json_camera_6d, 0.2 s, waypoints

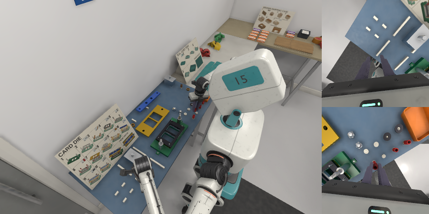R 256 17 1217, -1 66 75, 97 -18 17, 18. L -78 400 838, -2 66 75, -24 -73 64, 38. Base. Camera 1896, 2 -66 -75
{"right": {"position": [0.256, 0.017, 1.217], "rotation": [-0.247, -0.733, 0.634, 0.969, -0.179, 0.170], "gripper": 0.018}, "left": {"position": [-0.078, 0.400, 0.838], "rotation": [-0.972, 0.164, -0.170, -0.235, -0.732, 0.639], "gripper": 0.038}, "base": [0.000, 0.000, 0.000]}

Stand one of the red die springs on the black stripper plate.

{"right": {"position": [0.221, 0.032, 1.171], "rotation": [-0.247, -0.729, 0.639, 0.969, -0.176, 0.174], "gripper": 0.000}, "left": {"position": [-0.078, 0.401, 0.838], "rotation": [-0.972, 0.164, -0.169, -0.235, -0.733, 0.638], "gripper": 0.038}, "base": [0.000, 0.000, 0.000]}
